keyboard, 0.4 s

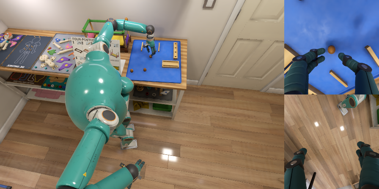R -90 960 29, 1 100 1, 49 -1 87, 126, tips 0 -75 146, 12 74 147, -12 74 147. L 25 959 1013, 1 100 -1, -63 1 78, 34, tips 0 26 145, 12 -24 147, -12 -25 147. Base. Camera 1024, -5 86 51, 100 5 0

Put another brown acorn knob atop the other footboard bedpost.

L> f32 w2
